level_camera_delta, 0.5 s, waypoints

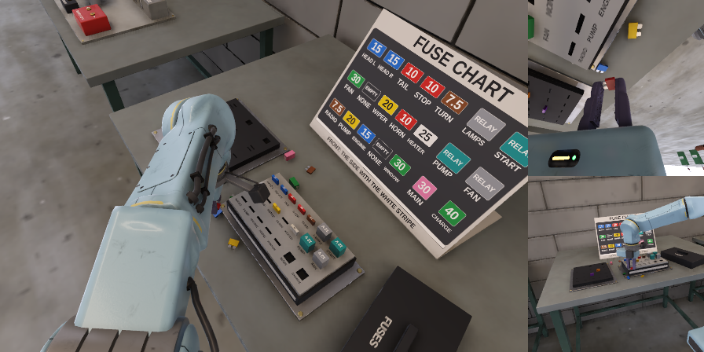R -85 520 351, 0 100 0, -15 0 -99, 18. Base. Camera 585, 1 78 63, 100 -2 0

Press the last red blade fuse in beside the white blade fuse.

R479551464499476500495 B500500500
